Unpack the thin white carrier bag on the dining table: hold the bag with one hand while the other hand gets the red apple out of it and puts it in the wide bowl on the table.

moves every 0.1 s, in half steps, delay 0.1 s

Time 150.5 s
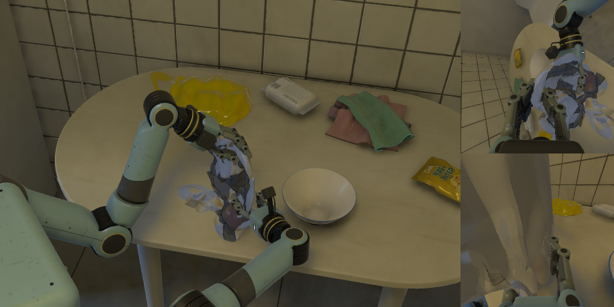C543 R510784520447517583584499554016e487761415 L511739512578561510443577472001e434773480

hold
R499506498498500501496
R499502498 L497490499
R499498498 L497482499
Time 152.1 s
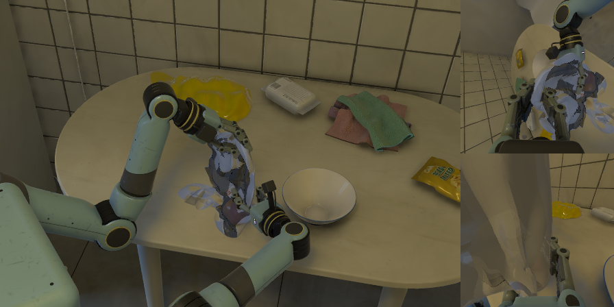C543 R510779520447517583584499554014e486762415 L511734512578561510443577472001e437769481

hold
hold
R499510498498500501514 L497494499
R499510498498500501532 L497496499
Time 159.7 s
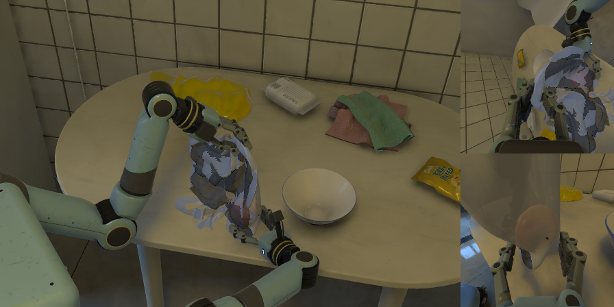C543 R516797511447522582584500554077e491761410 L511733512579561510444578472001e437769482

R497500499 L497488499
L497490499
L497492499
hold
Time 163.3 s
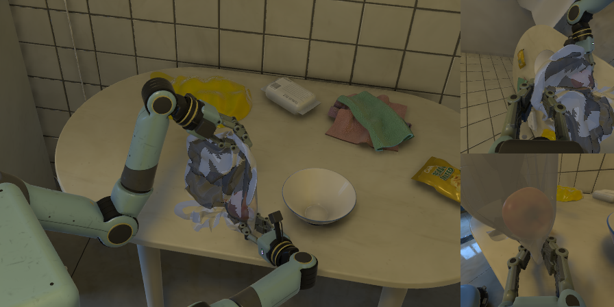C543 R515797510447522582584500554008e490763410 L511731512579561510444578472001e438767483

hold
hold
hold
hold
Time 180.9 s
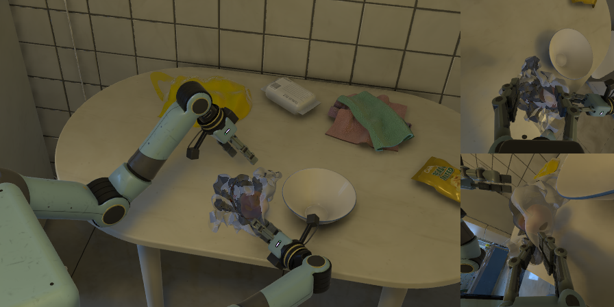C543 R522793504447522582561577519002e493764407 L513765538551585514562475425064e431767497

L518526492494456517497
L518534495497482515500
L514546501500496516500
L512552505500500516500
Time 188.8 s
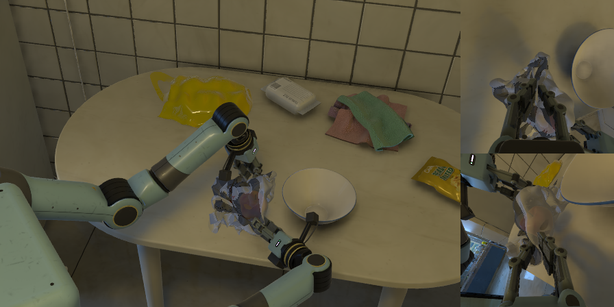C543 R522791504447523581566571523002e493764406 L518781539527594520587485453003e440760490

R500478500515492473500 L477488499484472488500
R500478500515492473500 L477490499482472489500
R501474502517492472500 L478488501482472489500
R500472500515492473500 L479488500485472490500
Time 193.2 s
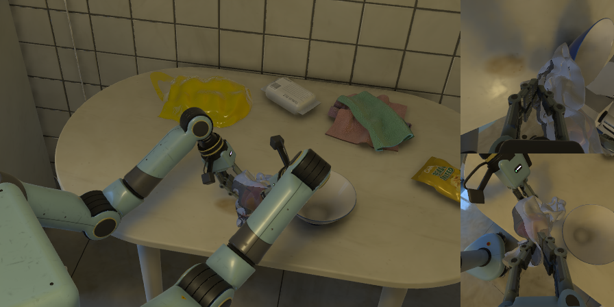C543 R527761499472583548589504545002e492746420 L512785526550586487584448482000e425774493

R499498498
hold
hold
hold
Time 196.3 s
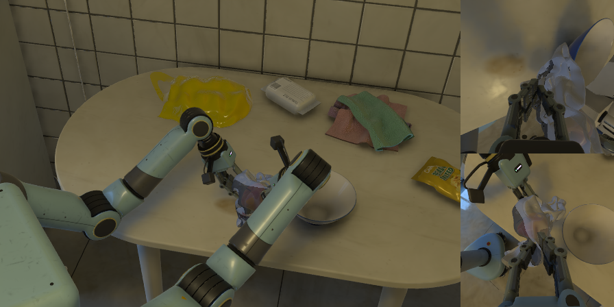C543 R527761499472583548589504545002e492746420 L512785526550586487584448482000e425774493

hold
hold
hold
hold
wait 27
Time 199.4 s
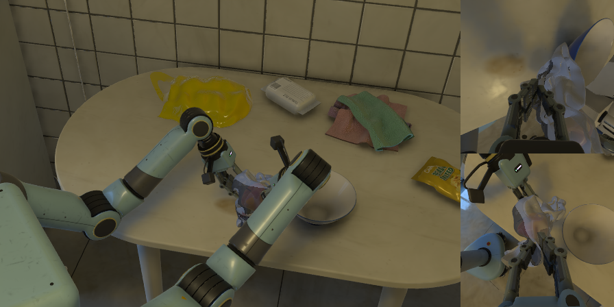C543 R528761499472583548589504545002e492746420 L512785526550586487584448482000e425774493

hold
hold
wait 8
L487482521500500500511
L473464542500502500522
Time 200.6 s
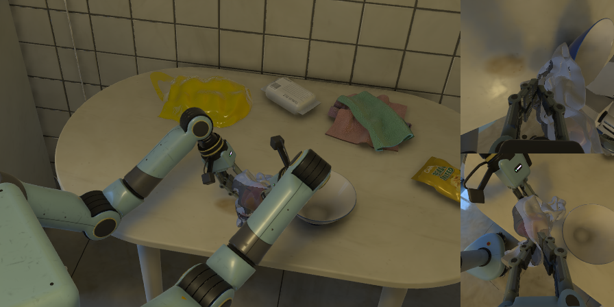C543 R527761499472583548589504545002e492746420 L512785526550586487584448482000e425774493

R498498501 L469454552503506498500
R498500501500500500500 L472456543507514496525
R498506501 L478460531517536490500
R496512505 L481464524528558484508
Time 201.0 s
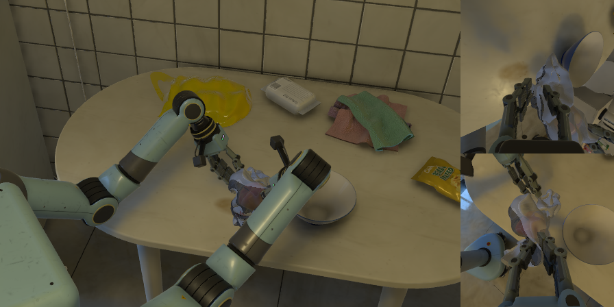C543 R527762499472583548589504546002e492746420 L506777535550585487582448477028e423771502

R494520510504500503500 L484468516534570483500
R492524514506500503500 L486468512534572483509
R490532515507500505500 L488470507534570483500
R488538520510502506500 L492472502533570481510
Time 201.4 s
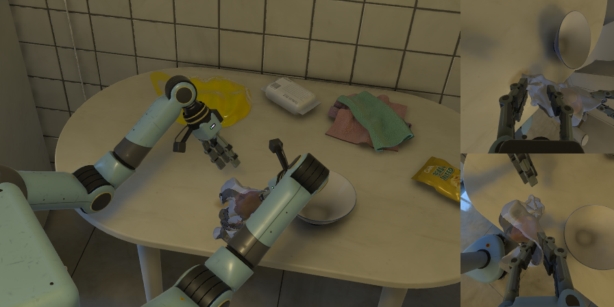C543 R526766501471582550589504546002e491748420 L503770539552583482556450433042e420767508

R487544521510502506500 L497480495533572481500
R487544521510500506500 L505488484531572482513
R488544520509500504500 L514494472530572481500
R488544520509500504500 L521500460528574480515
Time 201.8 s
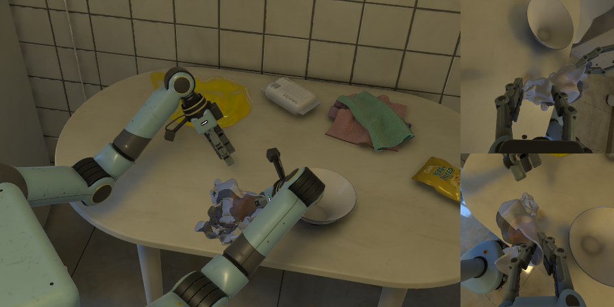C543 R524774506468577555589505546002e489752419 L502766538552582474508466406058e421764511

R488544520510502506500 L528508448526574481500
R488540520510502506500 L533514440524574482515
R493526513 L537518436526574481500
L535516439524568482500
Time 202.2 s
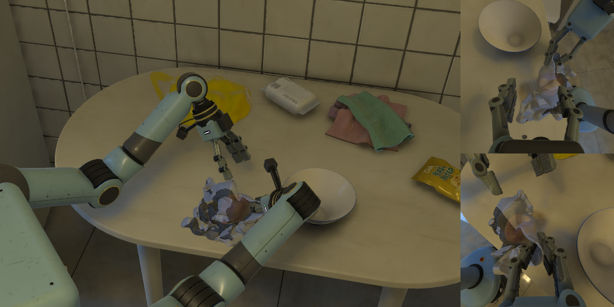C543 R522784510465572560589505546002e487755419 L508768528546581463455486412079e427762507

L521510460516544488500
hold
hold
hold
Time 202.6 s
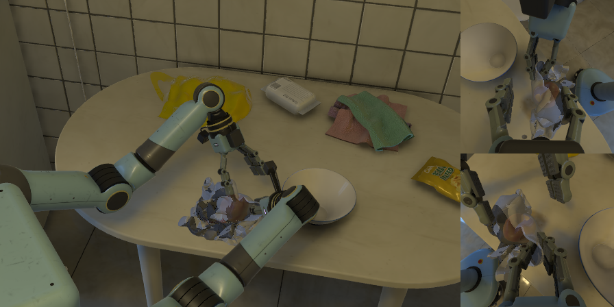C543 R522785511465572560589505545002e487755419 L513770520540582459428500431084e432760502

L499500498500500500500
hold
hold
L500498500
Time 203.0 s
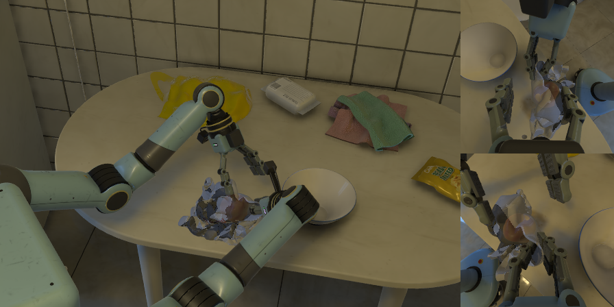C543 R521785511465572560589505545002e487755419 L513770520540582459428500431084e432760502

hold
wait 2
L500510488501480502497
L503522477503462505494
L505532472504454507500
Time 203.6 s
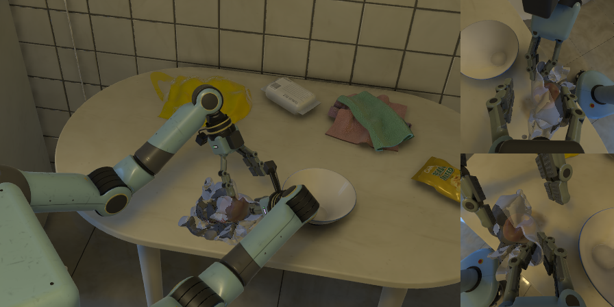C543 R521785511465572560589505546002e487755419 L513772519543582463435500424079e432762501

L507532476506456506500
L510536481504470507500
L512536484505484509500
L514538488505494509500
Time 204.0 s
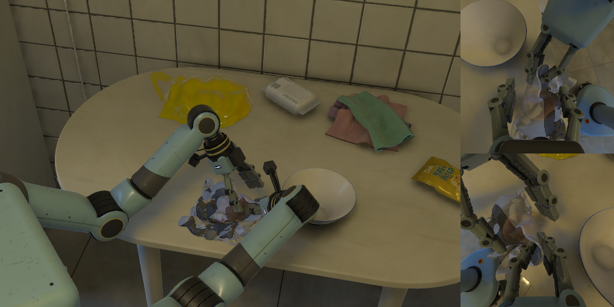C543 R521785511465572560589505545002e487755419 L515779514547585477456500410078e431771490

L515540489505496509500
L516540491505498509500
L516536491505498509500
L509522495503498505500
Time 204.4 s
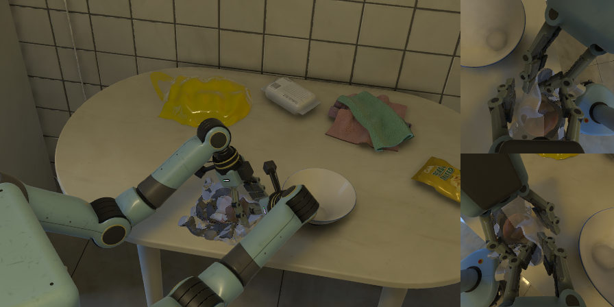C543 R521785511465572560589505545002e487755419 L518787512541589481459500409078e433771485

hold
hold
hold
hold
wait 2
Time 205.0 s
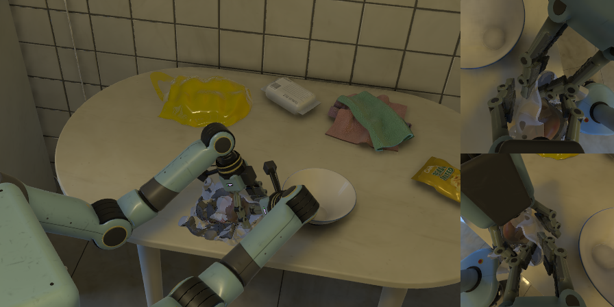C543 R521785511465572560589505545002e487755419 L519789512540590482459500409078e434771484

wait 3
L496504500500500500489
L494508501500500500480
L491508505
R499498498 L491504505500502500481
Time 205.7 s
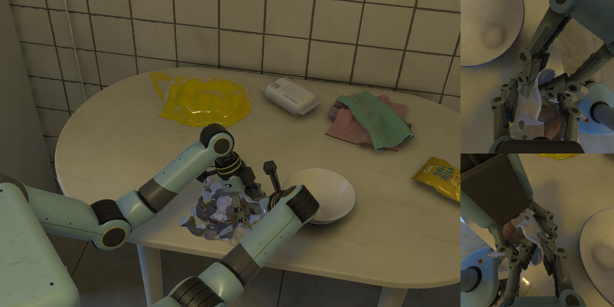C543 R521785511465572560589505545002e487755419 L518791512540590482459500409063e433772484

L490504506500508500500
R501498497 L490504506500514500490
R503496496 L489502509500518500500
R504494495 L488502511500518500492
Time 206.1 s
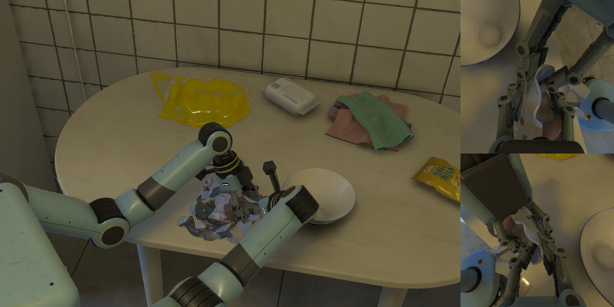C543 R521785511465572560589505546002e487755419 L517791513539590479453500412045e432772485

R506494494 L488502511
R507494492 L488502511
R510494490 L488504511
R510492490 L489504513503500501496
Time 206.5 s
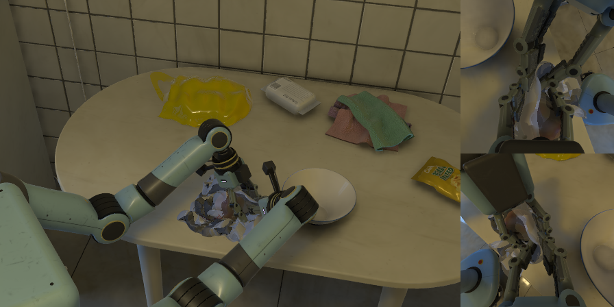C543 R521785511465571561589505546002e487756419 L515791514538589476447500415041e432771488

hold
hold
hold
hold
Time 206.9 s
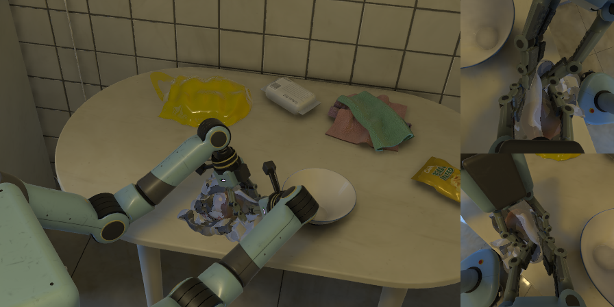C543 R521785511465571561589505546002e487756419 L515791515538590476446500416040e432771488

hold
hold
hold
hold
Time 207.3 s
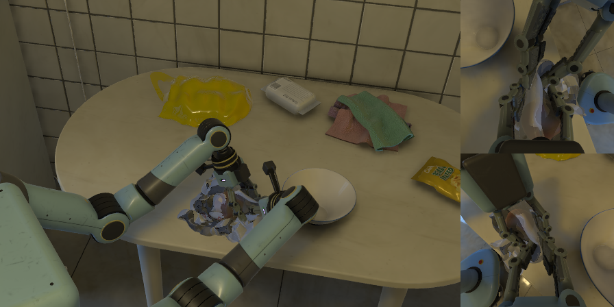C543 R521785511465571561589505546002e487756419 L515791515538590476446500416040e432771488

R514492488 L492506507501504502496
R517490486 L490506503501508502500
R519490485 L490506503501510502500
R521488484 L488506502501510502500
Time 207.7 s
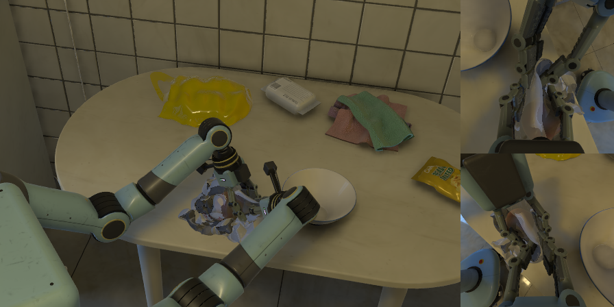C543 R521785510464571560589505546002e487756418 L515790514537590475443500418038e432771489

R522488486 L488506502501512502500
R523488487 L486506503501512502500
hold
R520490491
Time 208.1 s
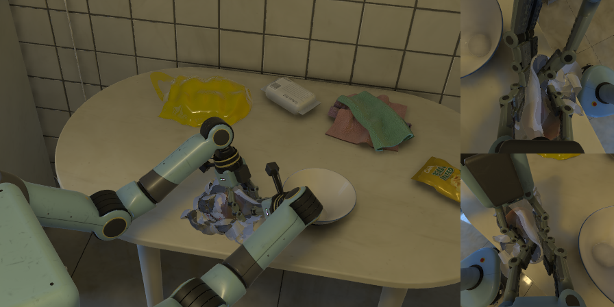C543 R522784509463571560588506547002e488755418 L515790513534590472436500423037e433769489

hold
hold
L488506507
L488506507501500502497
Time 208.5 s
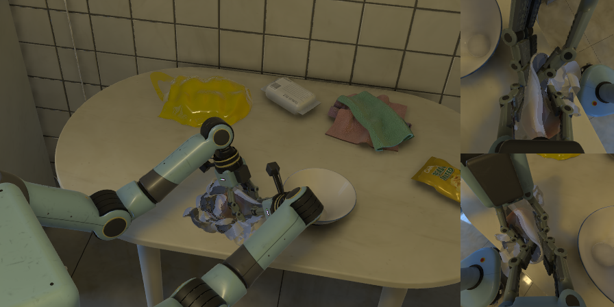C543 R522784509463571560588506547002e488755418 L515791513534590472436500423038e433769489

hold
hold
hold
R517490490 L488504511501490502500
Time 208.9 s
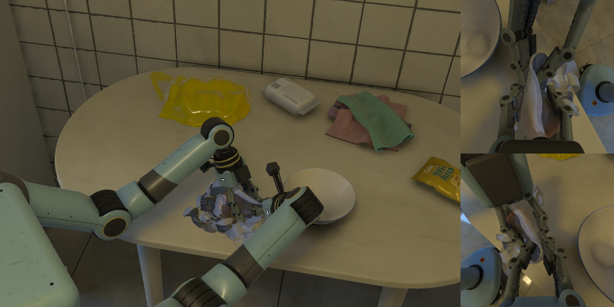C543 R522784509463571560588506547002e488755418 L515791513534590472435500424037e433769489

R519490489 L490504515501482502500
L490506515501476502500
L487506514501480502500
R521490488 L484506509501500502500
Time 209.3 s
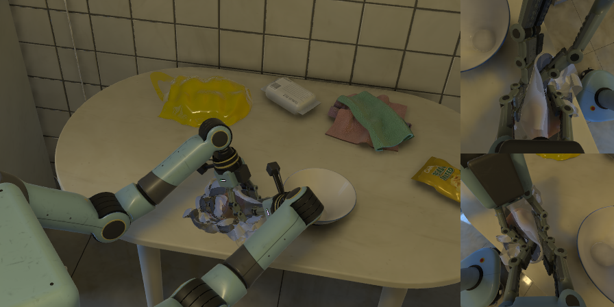C543 R523784509463571560588506547002e488755418 L515791514537590476444500417037e432771488

R520490487 L482506505501524502500
R522490486 L480506505501538502500
L480506505501536502500
R524490489 L482504508501508502500
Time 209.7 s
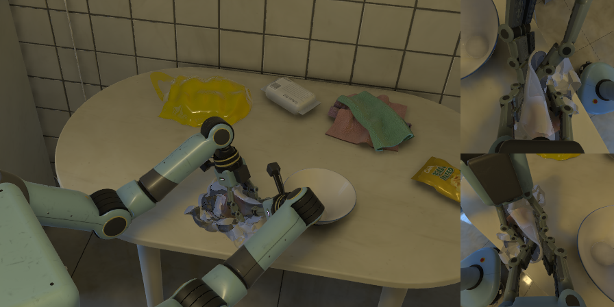C543 R523784508463571560588506547002e489755418 L514791513532590470431501428036e433769490

L485506515501478502500
R525490488 L487506518500462500500
L487506518498462501500
R526490485 L486506517501482502500
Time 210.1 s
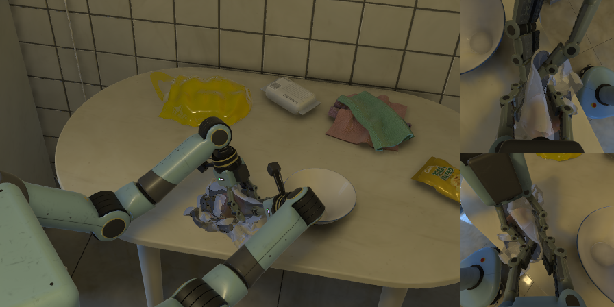C543 R523784508463571560588506547002e489755418 L515790514537589474441500419037e432770489

L483508514501504502500
R527490483 L481508511501516502500
L477508508501518502500
L480508509502512503500
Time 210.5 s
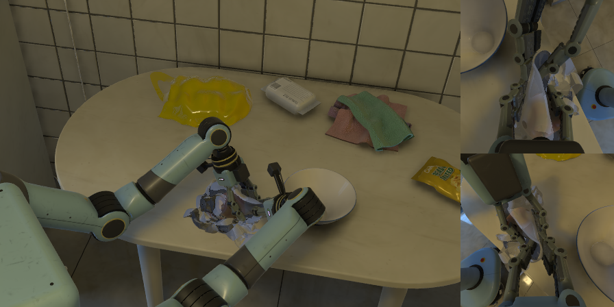C543 R523784508463571560588507547002e489755417 L514790514536589473439500421037e432771489

hold
hold
L481506511
hold
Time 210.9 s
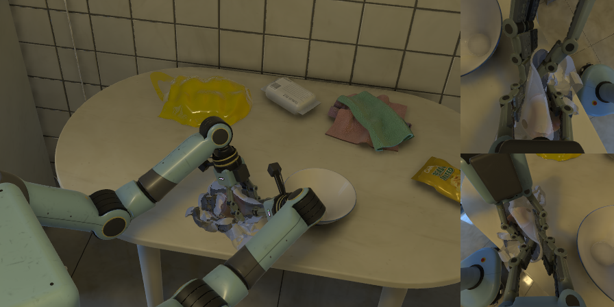C543 R523784508462570560588507547002e489755417 L514790514534589472436500423037e432770490

R527490487
hold
hold
hold
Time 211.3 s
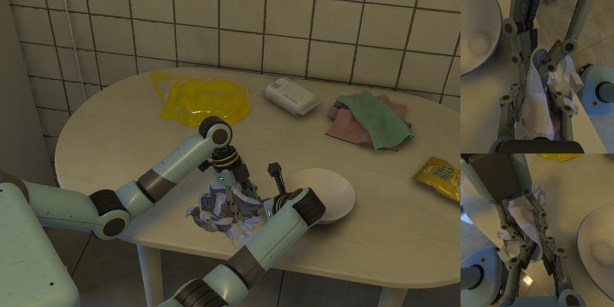C543 R523784508462570560588507547002e489755417 L514790514535589472436500423037e432770490

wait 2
R522492490 L486506508501500502510
R516494491 L491504505501500502505
R509496495 L495502503
R501498497 L498498501
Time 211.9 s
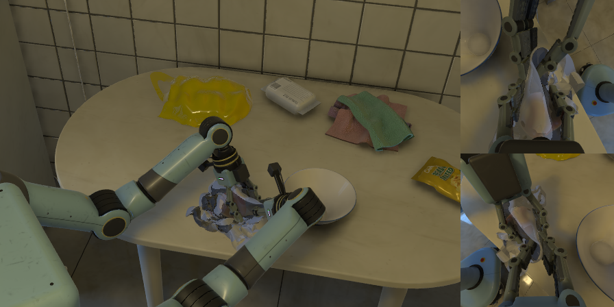C543 R523784508463571560588506547002e489755417 L514791514534590472436500423048e432770490

L501496502500496500503
L504494500500492500509
R503498498 L509492500500490500500
L509490500500490500507
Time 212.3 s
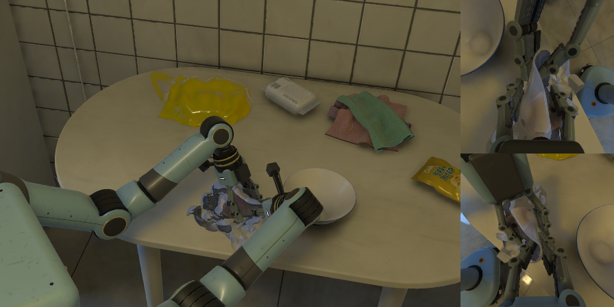C543 R523784508465571561589505545002e488756417 L515790514535590472438500422054e433769490

L510490501500490500500
L509492500500492500500
hold
L502498499502498499500
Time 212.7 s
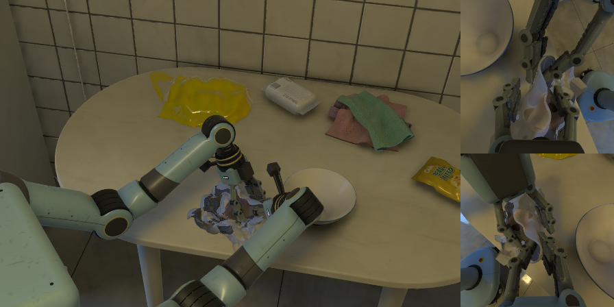C543 R523784508465572560589505545002e488756417 L517788514536590475443500418062e434768489

L500498500
L500498500500500500500
hold
hold
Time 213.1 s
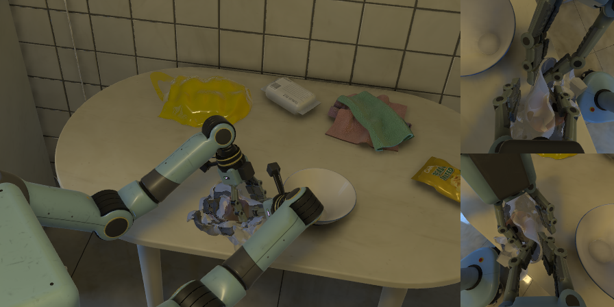C543 R523784508465572560589505545002e488756417 L517788514537590476444500417061e434768489

hold
hold
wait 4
L489480504500494500504
L478462510500488500507
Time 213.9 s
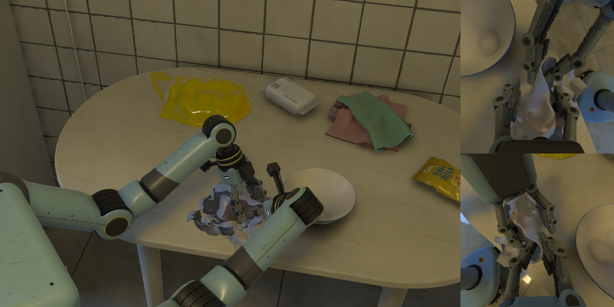C543 R523784508465572560589505545002e488756417 L517788514536590475444500417061e434768489

L475454512500486500500
R499498498 L476460511500484500500
L482466508497476499500
L485474506495466498500
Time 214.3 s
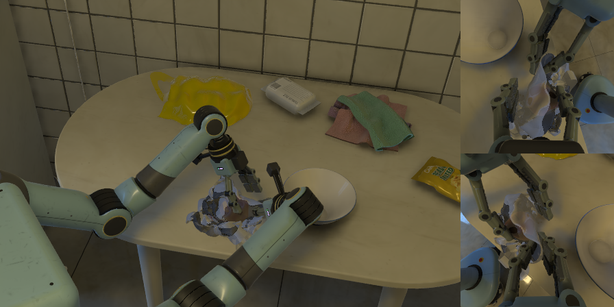C543 R523784508465572560589505545002e488756417 L513780516539590479452500412069e433769490

L490482503492458498500
L494488501492452498496
L497492499492448498500
L497494499492448498496
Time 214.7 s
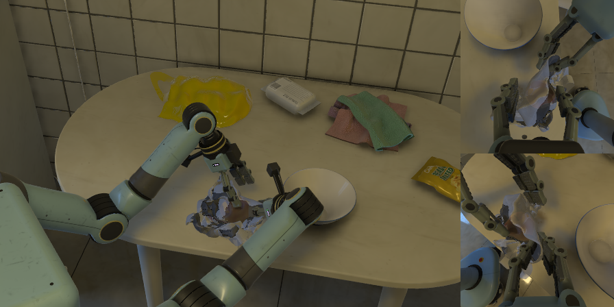C543 R523784508465572560589505545002e488756417 L511776517545588487479496402066e430772488

L497496499491448496500
L497494499493448495500
L497494499493448495500
L496494497494452497500
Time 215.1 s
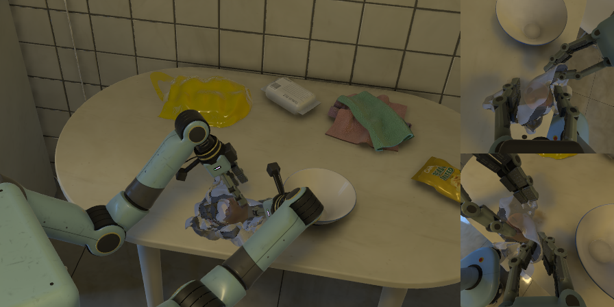C543 R523784508465572560589505545002e488756417 L510775517550586500517490402062e430776482

L496498500495468498500
L497498499497488499497
hold
hold
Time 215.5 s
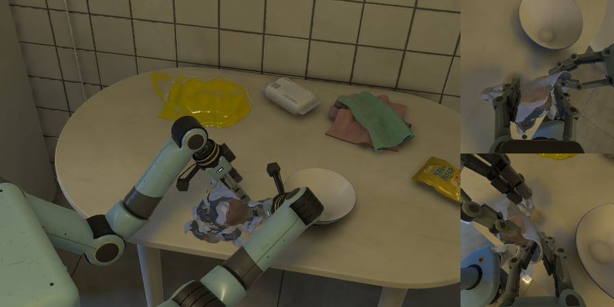C543 R523784508465572560589505546002e488756417 L510775517551586509539486409061e430777477

hold
hold
hold
hold
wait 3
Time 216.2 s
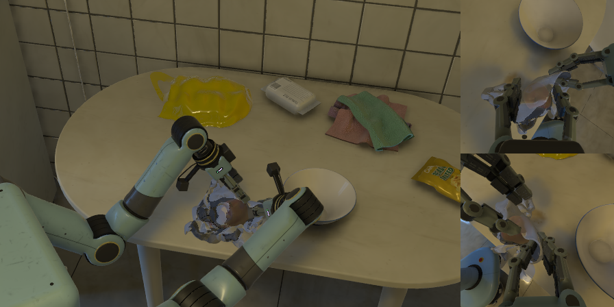C543 R523784508465572560589505546002e488756417 L510775517551586508538486409059e430777477

L487482498502494495493
R500494500 L476464493500488488486
R500482500501500502500 L467454491501484486500
R502468499500502504500 L467452491499484487491
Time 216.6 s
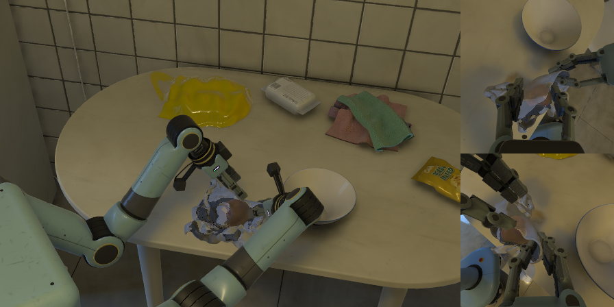C543 R523783508465572560589505546002e488756417 L507772517554583511541485410047e429779476

R503460501500502504500 L470454492499486487500
R503456501501502506500 L470454492499486487491
R503454501501502506500 L468454493501486486500
R503456501501502506500 L471456493499486487500
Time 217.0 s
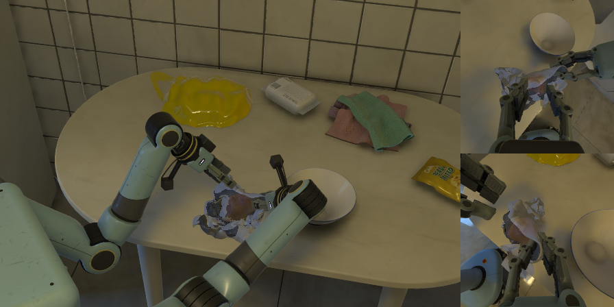C543 R524776508464571561589507545002e490753418 L501762515561578517549480415032e428781473

R503454501503502505500 L481472495500492491500
R503454501502502508500
R504454500502502508500
R504456500501502506500
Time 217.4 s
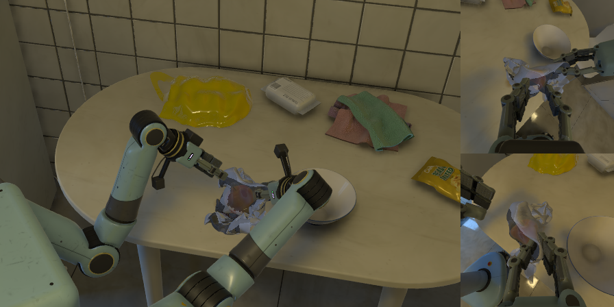C543 R524767508462568562590511543002e492749418 L497756514565573521553477418030e427781472

R502472499502502503500
hold
hold
hold
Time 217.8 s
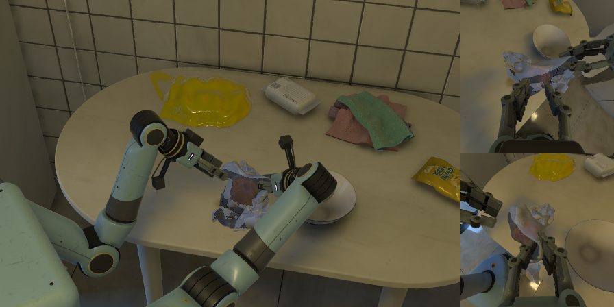C543 R525762508461567563590513542002e493747419 L497756514565573521553477418030e428781472

hold
hold
hold
hold
